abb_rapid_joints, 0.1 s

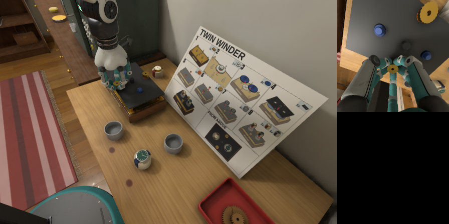R joints -33 49 109 0 22 141, 464 266 96, 0 0 -100, -32 -95 0, 20, tips 0 -18 147, 16 -5 146, 9 15 146, -10 15 146, -17 -5 147. Torso joints 861. Camera 396 -240 505, 33 57 -76, 89 -45 5
MoveAbsJ [-33.1,49.2,108.8,0.4,21.6,141.3], vmax, fine, tool0;
g_MoveTo 19.8;
Set_thumb [0.0,-17.6,146.5];
Set_index [15.9,-5.4,146.3];
Set_middle [9.5,14.7,146.2];
Set_ring [-10.3,15.5,146.2];
Set_little [-16.9,-5.2,146.9];
Set_torso [861.2];

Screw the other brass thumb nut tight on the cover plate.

MoveAbsJ [-33.2,49.3,108.7,0.2,21.7,162.7], vmax, fine, tool0;
g_MoveTo 5.3;
Set_thumb [0.0,-11.1,143.0];
Set_index [8.4,-1.3,142.3];
Set_middle [4.4,7.3,142.2];
Set_ring [-6.9,8.5,142.7];
Set_little [-7.4,-2.7,142.4];
